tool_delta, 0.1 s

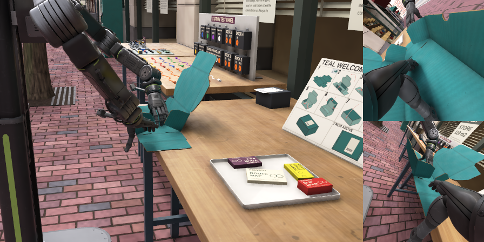R -134 409 1118, 0 98 18, 35 -17 92, 81, tips 13 -31 89, 18 110 90, 3 111 91, -11 111 87, -26 106 69. L -103 439 1431, 1 100 -2, -32 2 95, 81, tips 12 31 89, 18 -110 90, 3 -111 91, -10 -111 88, -26 -105 69. Base. Camera 1236, 0 29 96, 100 -1 0

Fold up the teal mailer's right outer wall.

R513489506493501509500t500500500i500500500m500499500r500500500l500500500 L501503508498501500500t498494505i500500500m501516508r500500500l500500500 B500500500
